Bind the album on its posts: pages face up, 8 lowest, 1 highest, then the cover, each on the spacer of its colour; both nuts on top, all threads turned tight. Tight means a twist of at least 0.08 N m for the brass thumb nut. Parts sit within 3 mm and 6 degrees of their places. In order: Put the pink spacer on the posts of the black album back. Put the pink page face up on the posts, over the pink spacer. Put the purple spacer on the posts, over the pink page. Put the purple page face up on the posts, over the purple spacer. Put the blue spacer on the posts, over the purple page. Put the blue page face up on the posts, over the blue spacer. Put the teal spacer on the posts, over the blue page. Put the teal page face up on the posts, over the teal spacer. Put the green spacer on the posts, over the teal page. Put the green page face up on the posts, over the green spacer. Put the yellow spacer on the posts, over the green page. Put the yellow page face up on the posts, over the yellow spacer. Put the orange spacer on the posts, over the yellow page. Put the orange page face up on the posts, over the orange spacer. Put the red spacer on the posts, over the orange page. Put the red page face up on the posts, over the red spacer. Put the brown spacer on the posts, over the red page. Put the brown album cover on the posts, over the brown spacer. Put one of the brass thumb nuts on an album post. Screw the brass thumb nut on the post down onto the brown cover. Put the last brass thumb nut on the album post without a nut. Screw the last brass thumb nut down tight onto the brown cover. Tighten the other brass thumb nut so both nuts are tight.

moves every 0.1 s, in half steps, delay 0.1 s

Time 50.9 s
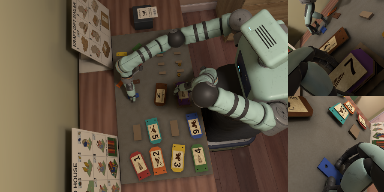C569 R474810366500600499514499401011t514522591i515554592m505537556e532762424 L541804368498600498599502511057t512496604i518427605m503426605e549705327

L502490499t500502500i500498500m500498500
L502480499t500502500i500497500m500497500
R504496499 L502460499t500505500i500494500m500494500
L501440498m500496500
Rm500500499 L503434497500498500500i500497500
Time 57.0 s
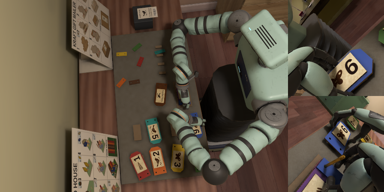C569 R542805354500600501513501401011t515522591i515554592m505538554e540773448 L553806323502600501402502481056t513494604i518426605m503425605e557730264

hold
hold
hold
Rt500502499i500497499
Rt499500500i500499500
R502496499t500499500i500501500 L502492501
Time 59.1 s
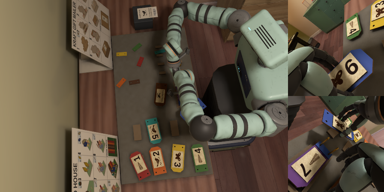C569 R530787378499600505518505402048t513498604i512581604m505537562e541758465 L548788340502600498445503583056t513494604i518426605m503426605e546711298

R448500604507494502500 L494498535501574502500
R448506604509494501500 L492498536500574500500
R448512604509494501500 L492496534500574500500
R448518604506494500500 L494496533500574500500
R448526604507494502500 L494498533502574499500
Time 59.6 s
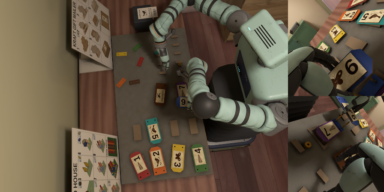C569 R515789408497599510523510403049t513498604i512581604m505537562e552753481 L546788350500600497513503599056t513494604i518426605m503426605e548703316

R450530601507494502500 L492498534502574501500
R454530594507496502500 L492498534502574501500
R459530584507496502500 L492496534500572500500
R468524566507496502500 L494496533500574500500
R478516544 L493496531502572499500
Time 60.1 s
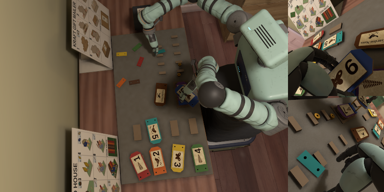C569 R502797434496599514528515405049t513498604i512581604m505537562e557753485 L543789360498600498575503566056t513494604i518426605m503426605e552696323

R487508525 L492496530502566499500
R495502510502500501500 L494498527502560501500
R501500502 L498498520502546501500
L498496513500532500500
L499496509500520500500
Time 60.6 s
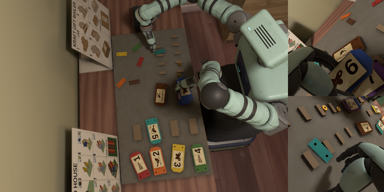C569 R499800439495599516528516406049t513498604i512581604m505537562e557754485 L541789368498600499598502517056t513494604i518426605m503426605e554693321

hold
L502498499502502499500
hold
hold
hold
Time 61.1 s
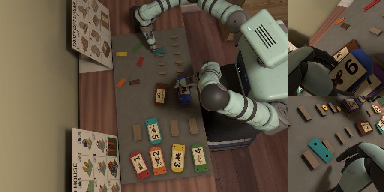C569 R499800439495599516528517406049t513498604i512581604m505537562e557754485 L540789369498600500599502511056t513494604i518426605m503426605e554693320

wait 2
R501496498 L503498497
hold
L501496498
L501496498
hold
R502500499 L502502499
R502506499 L502508499
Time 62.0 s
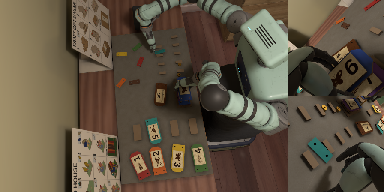C569 R499800439495599516528517406049t513498604i512581604m505537562e557754485 L540789369498600500599502511056t513494604i518426605m503426605e554693319

R504510499 L504508499
R504512499 L503506497
R502512499 L501504498
R501510498 L502502499
R501506498 L502502499
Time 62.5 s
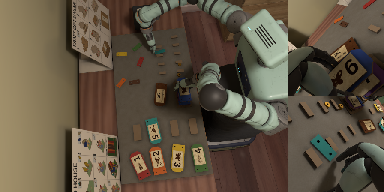C569 R499804439495599516528517406049t513498604i512581604m505537562e557756485 L540791369498600500599502511056t513494604i518426605m503426605e553695321

R502504499 L501504498
R506500500
R508498500
R513496502 L504498499
R520496504i501499500
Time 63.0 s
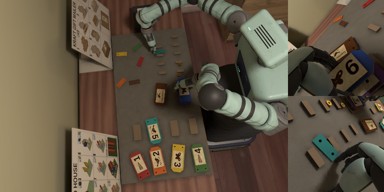C569 R500805439495599516528517406049t513498604i512581604m505537562e558757485 L540792369498600500599502511056t513494604i518426605m503426605e553696321

R525496505
R527496506
R527496506
R526498504
R524496503
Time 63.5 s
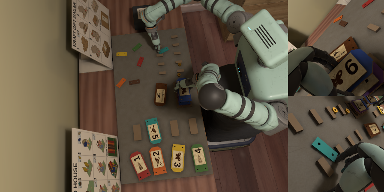C569 R507805441495599516528517406048t513498604i513580604m505537562e563755489 L541792369498600500599502511056t513494604i518426605m503426605e552696321

R518496503
R509494503
R504490501
R503484497
R503478497
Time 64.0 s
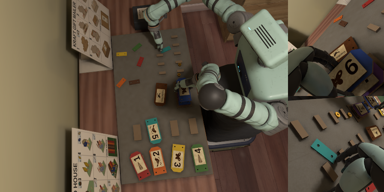C569 R509804442495599516528517406048t513498604i513580604m505537562e566754491 L540792369498600500599502511056t513494604i518426605m503426605e552696321

R504478499
R504482501
R504486501
R504492499
hold
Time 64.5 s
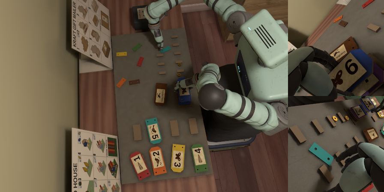C569 R510800443495599516528517406048t513498604i513580604m505537562e566751492 L541792369498600500599502511056t513494604i518426605m503426605e552696321

hold
Rt500503496i500495493 L501498498502500499500
Rt500509490i500489487 L503502497
Rt500511487i500490488 L504508499
Rt500511490i500491493 L502514499
R504496499t501510495i500497498 L502522499
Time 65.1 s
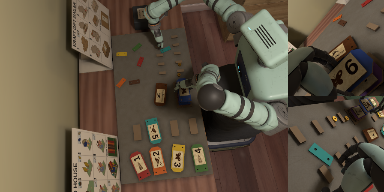C569 R510800442495599516528517406032t513508593i513568592m505537562e566751492 L541794369499600500599501511056t513494604i518426605m503426605e552697321

R507496496498498499500t500504499i500496500 L502528499
R514496491493494498500t500504500i500498500 L501528498
R521496487491490497500t500501499i500497499m500500499 L502522499
R530500482486488496500t500500499i500498500m500499500 L502516499t502491500m500501500
R534506481484488495500t500498500i500499500m500500501 L502512499t502491500i500507500m500502500
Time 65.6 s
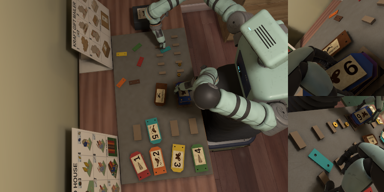C569 R513800440497599510534511406022t513515590i514563591m505537562e567751492 L541801369499600500599501511052t512492604i517427605m503429605e549702324

R532514482486488494500t500501500i500497500m500500499 Li500507500m500502500
R524518484488490495500i500499500m500501500 L501500498t501493500m500503500
R515514489493494496500i500497500m500500499 L501500498i500506500m500502500
R509508495497496497500i500501500m500500501
R506502498t501501500i500501500
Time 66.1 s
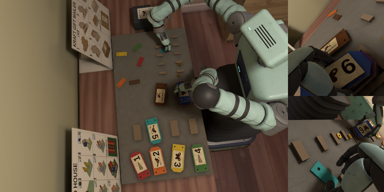C569 R520804436500600499542499409020t513516590i514560591m505537562e569755493 L541803369498600501599501511048t513490604i517429605m503430605e549704325

hold
hold
R501502498 Lt500494500i500504500m500501500
R501508498 Lt500498500i500501500
R502514499 Lt500501500i500499500m500499500
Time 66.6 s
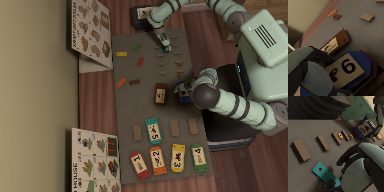C569 R520805436501600499542499409020t514517590i514562591m505537563e569756493 L541803369499600501599501511048t513490604i517429605m503430605e549704325

R502514499 L502496499t500502500i500499500m500498500
R502512499 L502492499t500502500i500498500m500497500
R504510499 L501482498t500502500i500498500m500497500
R503506497 L503460497t500506500i500494500m500494500
L503440497t500510500i500492500m500492500
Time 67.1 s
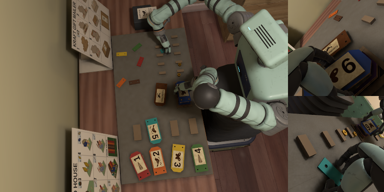C569 R520810436501600499543499409020t514517590i514562591m505537563e569758492 L540800369499600500599501511054t513493604i518426605m503427605e549702324

R502498499 L498436494t500508500i500494500
L491444486
L480464470500498500500t500501500
L469484453500496500500
L455494434500496500500
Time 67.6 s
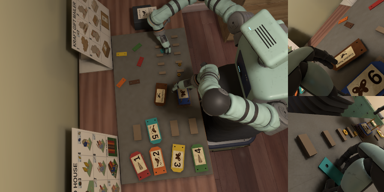C569 R520810436501600499542499409020t514517590i514562591m505537563e569759492 L537787364498600501599502512070t513502604i518419605m503419605e554692315

L441496418498494501500
L434500407498494501500
L431504404499494502500
L428514403499494502500
L430524402500494500500
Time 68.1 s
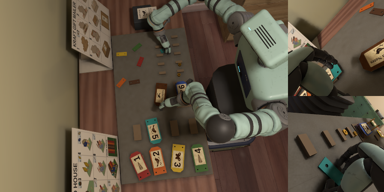C569 R520810436501600499542499409020t514517590i514562591m505537563e569759492 L519788341498600500599502517070t513502605i518419605m503419605e556693293

L436534409500494500500
L444540419499494502500
L456538438
L470530457499498502500
L484518476
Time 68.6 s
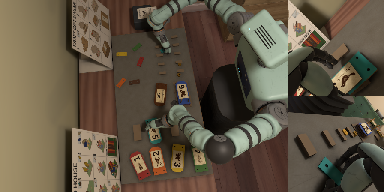C569 R520810436501600499542499409020t514517590i514562591m505537563e569759492 L504798319498600500598502521070t513502605i518419605m503419605e556703279

L493508490501498502500
Ri499500501 L499502496
hold
hold
hold
Rt500503500i500497500 L502502499
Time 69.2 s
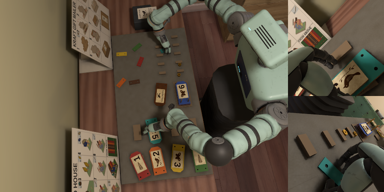C569 R520810436501600499543499409019t514517590i514562592m505537563e569759492 L502801317498600500598502522070t513502605i518419605m503419605e556705277

Rt500505500i501495500 L502508499
Ri501495500 L502512499
Ri501495500 L502514499
Rt500502500i500495500 L502512499
Ri500495500 L502510499
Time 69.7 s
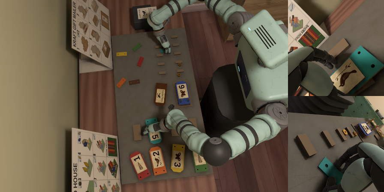C569 R520810436501600499542499409012t514522590i515556592m505537563e569759492 L502804317498600500598502522070t513502605i518419605m503419605e554708277

Ri500497500 L502506499
Rt500500499i500498499m500500499 L502502499
Rt500502499i500497498m500500497
hold
Rt501504499i501495498m500500497
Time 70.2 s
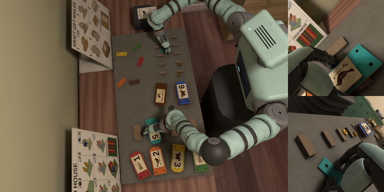C569 R520810436501600499542499409011t514522590i515555591m505537561e569759492 L502806317498600500598502522070t513502605i518419605m503419605e554709278

Rm500500497
hold
Rm500500497
Lt500497500i500504500m500503500
R502492499 Lt500495500i500506500m500505500
R502484499m500500498 Li500506500m500505500
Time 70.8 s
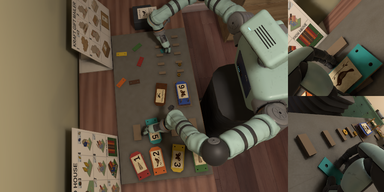C569 R520810436501600499543499410011t514523590i515555592m505537556e569759492 L502806317498600500598502522069t513501605i518420605m503420605e554709278

R503472497 Lt500496500i500506500m500505500
R504464493 Lt500496500i500506500m500505500
R507464481500502500500 Lt500496500i500501500m500505500
R510468465500504500500 L504498499499500498500t500501500m500505500
R516468443500506500500 Lt500496500i500503500m500501500
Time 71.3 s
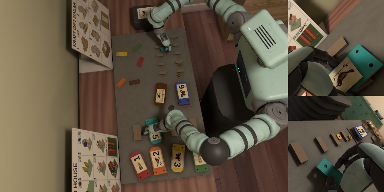C569 R520803435501600499542499409011t515522591i515555591m505537554e569755493 L502806317498600500598502522057t513497605i518427605m503427605e554709278

R522466422500508500500 Lt500491500i500506500m500501500
R529466403500512500500 L501496498
R533466389498514501500 Lt500491500i500506500m500503500
R533470383498514501500
R534474381498512501500e444528446
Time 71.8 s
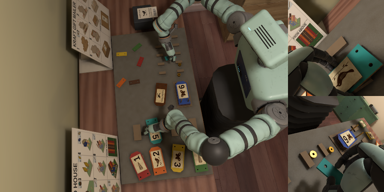C569 R526795412501600500533500406011t515522591i515555591m505537554e562756489 L502806317499600499598502522056t513496604i518428605m503427605e554709278

R534482379498514501500
R536490378498514499500 L502498499
R536494378498514499500
R534494381498514501500
R531496390499512502500
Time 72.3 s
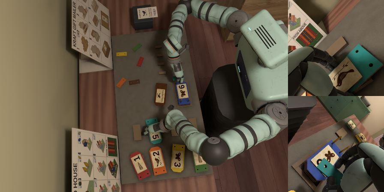C569 R535792380501600500521499402011t515522591i515555591m505537554e546762471 L502806317499600499598502522056t513496604i518428605m503427605e553709278

R529498403498512501500e463520413
R523498424498510501500
R517496447498506501500
R511498469
R506498486498502501500
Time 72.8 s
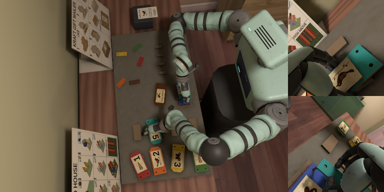C569 R541791356501600499512499401011t515522591i515555591m505537554e536764450 L502806317499600499598502522056t513496604i518428605m503427605e554709278

hold
Rt499504498i501495499m500501499
hold
hold
hold
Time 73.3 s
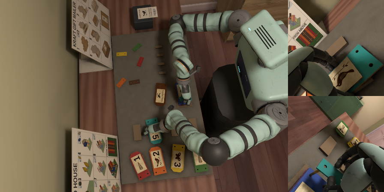C569 R542791354501600499511499401011t514523591i515555592m505538553e536765448 L502806317499600499598502522056t513496604i518428605m503427605e554709278

hold
R502498501
L502496501
R501498502
hold
R502498501
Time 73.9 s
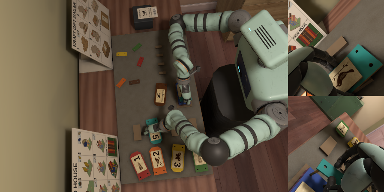C569 R542791354501600499511499401011t514523591i515555592m505538553e536765449 L502806317499600499598502522056t513496604i518428605m503427605e554709278

hold
R502498501499500496500
R500498500498502488500
R500500500497504482500
R502502501497504482500
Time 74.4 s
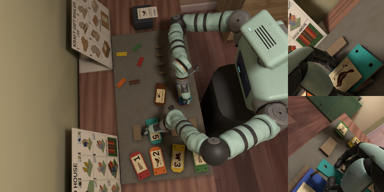C569 R542792354507600498510497401011t514523591i515555592m505538553e536765449 L502806317499600499598502522056t513496604i518428605m503427605e554709278

R502502501498502486500
R502502501
R502502501
R502502499
R502502499
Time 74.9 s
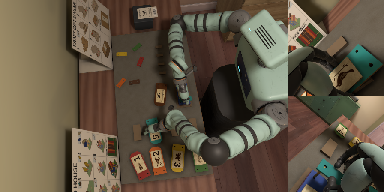C569 R542793355515599496508495400011t514523591i515555592m505538553e537767450 L502806317499600499598502522056t513496604i518428605m503427605e554709278

R502504501
hold
R502500499
hold
hold
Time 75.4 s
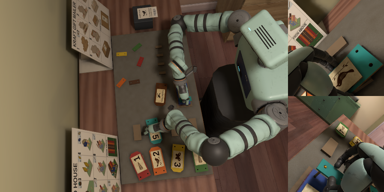C569 R542794354515599496508495400011t514523591i515555592m505538553e537768450 L502806317499600499598502522056t513496604i518428605m503427605e554709278

hold
R502500501
R502502501499500502500
R502508501
R502512501499500504500
R502518501499500509500
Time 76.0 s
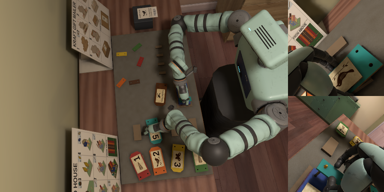C569 R542796355514599495508494400011t514523591i515555593m505538553e538769450 L502806317499600499598502522056t513496604i518428605m503427605e554709278

R504524501497500511500
R504524501499500511500
R502520499500500508500
R502514499 Lt501491500
R502508501
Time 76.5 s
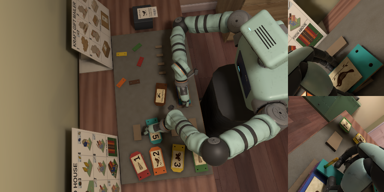C569 R542802355505600495509494401011t514523591i515555593m505538553e541774451 L502806317499600499598502522056t513496604i518428605m503427605e554709278

R501504502
hold
R502500499
hold
Rt501503499i500494497
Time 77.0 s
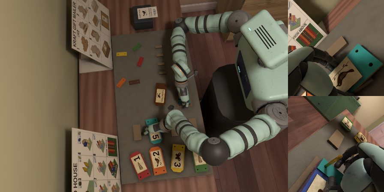C569 R542804355505600495509494401011t514523590i515555593m505538553e541775451 L502806317498600499598502522056t513496604i518428605m503427605e554709278

hold
Rt501502499i501496498
Rt500501500i501499500 L502492501
Rt500499500i501501500 L502484501
R502498501i500502500 L502474501
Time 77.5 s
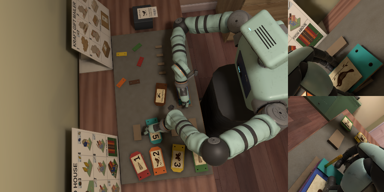C569 R542804354505600495509494401011t514523591i515555592m505538553e541775451 L502805317499600499598502522056t513496604i518428605m503427605e554709278

Rt499497500i499503500 L503466503500498500500
R502492501t499496501i499503500 L506468506500490500500
R502480501t499493501i499506499m500500501 L510474512500480500500
R502460499t500495500m500499504e490484495 L517476520500466500500
R502444499t500498499m500500505 L521474529500454500500
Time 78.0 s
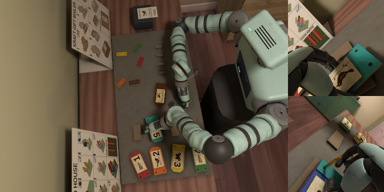C569 R542802355505600495508494401017t513519591i514559592m505538553e541773451 L503798318498600500595502530056t513496604i518428605m503427605e555704279

R501444502m500500505 L527472534498444501500
R500456506500504500500t500501500m500500505 L531470539498436501500
R492472515500512500500i499499500m500499504 L532472542500432500500
R483488526500520500500 L532476542499430498500
R470496545500536500500i500499500 L532480542499430498500
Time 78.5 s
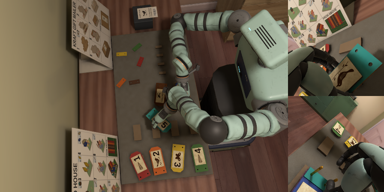C569 R541791356505600495504494400020t513517590i514562592m505537561e537766452 L510792328498600499566502575056t513496604i518428605m503427605e551699296

R457498564501550502500 L534484542500430500500
R446498577502564501500 L534490542500430500500
R441498587502572501500e539486572 L531494541500430500500
R436496591502576501500e541484565 L531496541500430500500
R432498592502578501500e536478556 L533498540500430500500
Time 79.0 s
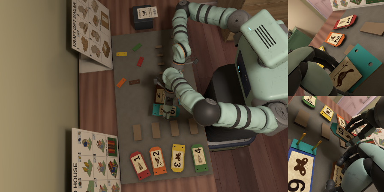C569 R528790374501600494455495411019t513517590i514561592m505536562e545762470 L518788339500600498505502600056t513496604i518428605m503427605e548703311

R432498592502578501500e531476545 L533498538500430500500
R433500594504578501500e525480534 L532500536500432500500
R433506594504578499500 L531498539500432500500
R432512592504578499500 L533498538502430499500
R432518592504578499500 L533498538502430499500
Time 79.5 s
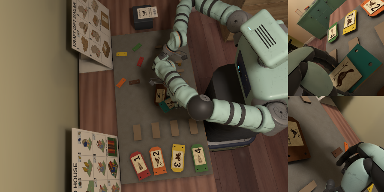C569 R509791401498600496407497464019t513517590i514561592m505536562e554756482 L527788351501600498441502581056t513496604i518428605m503427605e545711316

R432524592504578499500 L532498536502430499500
R432530592504578499500 L533498538500430500500
R434532591504576499500 L533498538500432500500
R440532585504570499500 L530498535502438499500
R446528575502564499500 L526498530502444501500
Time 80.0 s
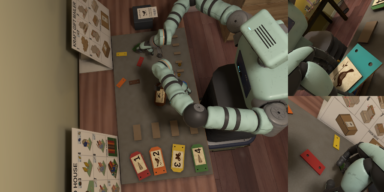C569 R490799427498600499407499536019t513517590i514561592m505536562e554756482 L536788362502600498404503527056t513496604i518428605m503427605e542721311

R459520557502550501500 L522498523502456501500
R473514540502534499500 L515498514502468499500
R484508522502520499500 L511498507502482499500e500504492
R494502508502510499500 L507498502500492500500
L504498501
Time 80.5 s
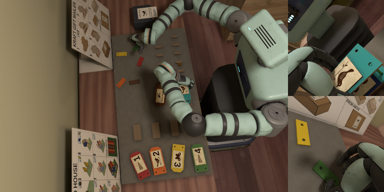C569 R479805441499600500429499571019t513517590i514561592m505536562e550758477 L540789368503600500400503490056t513496604i518428605m503427605e541726305

R502496499 L504498499502500501500
L501498498502500501500
L501496498t499491500i499506500m501503499
hold
hold
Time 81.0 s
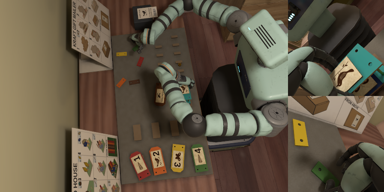C569 R479805442499600501430499572019t513517590i514561592m505536562e550758477 L540789369502600500401502489056t513496604i518428605m503427605e541726304

R503496497 L503498497
R503496495
hold
hold
hold
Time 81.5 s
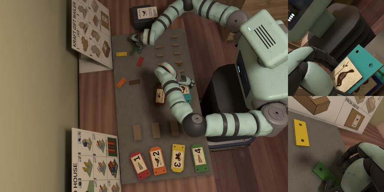C569 R479805441499600501430499572019t513517590i514561592m505536562e550758477 L540789369502600500401502489056t512496604i517428605m504427605e541726304

R502502499 L506504498498498501500
R502508499 L506510498
R502512499501500502500 L505508496t501491500i500506500m500503500
R502512499 L503506497
R502510499 L504504499498500501500
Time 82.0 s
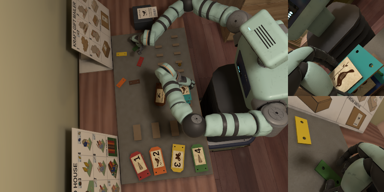C569 R478808442499600501430499572019t513517590i514561592m505536562e550760477 L541791368502600499401502488056t512496604i517428605m504427605e541727304

R504508499 L504502499
R504504499 L501502498
R503502497 L501502498
hold
hold
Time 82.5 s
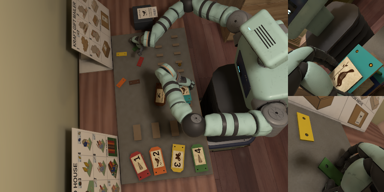C569 R479810442498600501430498572019t513517590i514562591m505536562e550761476 L541792368502600498401502488056t512496604i517428605m504427605e541727305

Rt500502500i500497500 L502506499502500499500
Rt501505500i501495500 L502514499504500501500
L503520497
Ri501495500 L503524497
R502498499i500495500 L502524499
